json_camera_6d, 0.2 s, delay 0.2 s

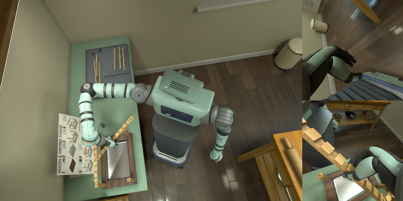R -222 235 1160, 11 -8 99, 72 69 -2, 16, tips 13 21 106, 19 49 105, 4 51 105. L 531 450 1678, -33 30 90, -81 39 -43, 30, tips 13 -18 104, 17 -61 105, 3 -60 105. Base. Camera 2300, -6 -41 -91
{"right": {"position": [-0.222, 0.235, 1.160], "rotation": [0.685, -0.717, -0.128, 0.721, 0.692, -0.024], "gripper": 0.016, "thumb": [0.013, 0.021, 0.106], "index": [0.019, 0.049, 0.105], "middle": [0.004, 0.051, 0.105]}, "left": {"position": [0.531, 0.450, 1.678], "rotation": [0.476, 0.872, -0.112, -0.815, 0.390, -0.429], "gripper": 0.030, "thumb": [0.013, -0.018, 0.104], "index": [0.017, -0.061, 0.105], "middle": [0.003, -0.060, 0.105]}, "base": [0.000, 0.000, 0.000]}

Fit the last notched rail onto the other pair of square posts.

{"right": {"position": [-0.195, 0.275, 1.166], "rotation": [0.325, -0.929, 0.176, 0.946, 0.320, -0.060], "gripper": 0.002, "thumb": [0.014, 0.028, 0.105], "index": [0.018, 0.043, 0.102], "middle": [0.004, 0.049, 0.105]}, "left": {"position": [0.531, 0.450, 1.678], "rotation": [0.477, 0.872, -0.112, -0.814, 0.390, -0.430], "gripper": 0.030, "thumb": [0.013, -0.018, 0.104], "index": [0.017, -0.061, 0.105], "middle": [0.003, -0.060, 0.105]}, "base": [0.000, 0.000, 0.000]}
